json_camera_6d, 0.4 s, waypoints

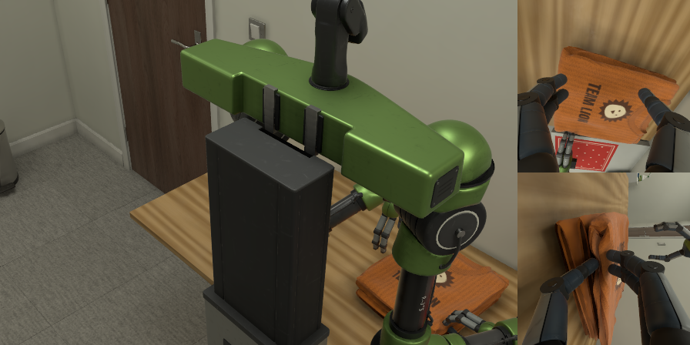R 493 391 1602, -62 -13 77, -22 -92 -33, 11, tips 0 -16 145, 12 12 146, -12 13 146. L 365 174 1732, 0 81 58, 63 -45 63, 100, tips 0 59 146, 12 -58 147, -12 -58 146. Base. Camera 2109, 0 -82 -58
{"right": {"position": [0.493, 0.391, 1.602], "rotation": [-0.753, 0.379, -0.538, -0.222, -0.916, -0.334], "gripper": 0.011, "thumb": [0.000, -0.016, 0.145], "index": [0.012, 0.012, 0.146], "middle": [-0.012, 0.013, 0.146]}, "left": {"position": [0.365, 0.174, 1.732], "rotation": [-0.776, -0.368, 0.512, 0.631, -0.448, 0.634], "gripper": 0.100, "thumb": [0.000, 0.059, 0.146], "index": [0.012, -0.058, 0.147], "middle": [-0.012, -0.058, 0.146]}, "base": [0.000, 0.000, 0.000]}

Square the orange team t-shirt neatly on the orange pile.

{"right": {"position": [0.493, 0.391, 1.602], "rotation": [-0.753, 0.379, -0.538, -0.222, -0.916, -0.334], "gripper": 0.036, "thumb": [0.000, -0.026, 0.145], "index": [0.012, 0.027, 0.146], "middle": [-0.012, 0.027, 0.146]}, "left": {"position": [0.364, 0.174, 1.732], "rotation": [-0.776, -0.368, 0.513, 0.631, -0.448, 0.634], "gripper": 0.100, "thumb": [0.000, 0.060, 0.146], "index": [0.012, -0.058, 0.147], "middle": [-0.012, -0.058, 0.147]}, "base": [0.000, 0.000, 0.000]}
